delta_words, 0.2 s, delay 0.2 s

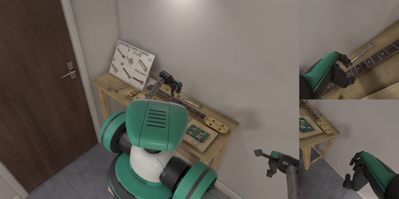R 525 822 482, 0 100 0, 49 0 87, 18, tips 17 24 106, 17 70 108, 7 43 74, -10 41 66, -21 39 59. L 179 909 1114, 0 100 0, -67 0 -74, 36, tips 15 -22 124, 24 -72 125, 6 -72 126, -10 -41 66, -21 -39 60. Base. Camera 1890, 0 65 76, 100 0 0

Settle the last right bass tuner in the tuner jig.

R right 0 tipaway 0 open 1t500500500i501500500m500500500r500500500l500500500 L left 119 down 1 away 27 ccw 1t500500500i500500500m500500500r500500500l500500500 B500500500
